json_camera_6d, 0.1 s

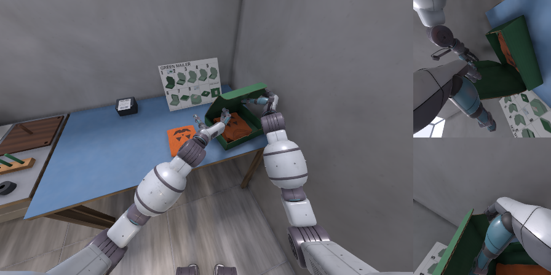R 275 -232 762, -47 -54 70, 88 -34 33, 119, tips 16 -32 144, 30 130 153, 6 126 154. L 18 -110 681, -18 -75 63, -98 14 -12, 119, tips 22 14 152, 30 -129 154, 6 -130 154. Base. Head 0 50. Camera 1456, 0 -64 -77
{"right": {"position": [0.275, -0.232, 0.762], "rotation": [-0.059, -0.768, -0.637, 0.879, -0.343, 0.332], "gripper": 0.119, "thumb": [0.016, -0.032, 0.144], "index": [0.030, 0.130, 0.153], "middle": [0.006, 0.126, 0.154]}, "left": {"position": [0.018, -0.110, 0.681], "rotation": [-0.004, 0.646, 0.764, -0.983, 0.137, -0.122], "gripper": 0.119, "thumb": [0.022, 0.014, 0.152], "index": [0.030, -0.129, 0.154], "middle": [0.006, -0.130, 0.154]}, "base": [0.000, 0.000, 0.000], "head": [0.001, 0.874]}

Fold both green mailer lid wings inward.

{"right": {"position": [0.270, -0.231, 0.759], "rotation": [-0.060, -0.768, -0.638, 0.879, -0.343, 0.331], "gripper": 0.119, "thumb": [0.016, -0.032, 0.143], "index": [0.029, 0.136, 0.151], "middle": [0.006, 0.125, 0.154]}, "left": {"position": [0.018, -0.110, 0.681], "rotation": [-0.004, 0.646, 0.764, -0.983, 0.137, -0.122], "gripper": 0.119, "thumb": [0.022, 0.014, 0.152], "index": [0.030, -0.129, 0.154], "middle": [0.006, -0.130, 0.154]}, "base": [0.000, 0.000, 0.000], "head": [0.001, 0.874]}
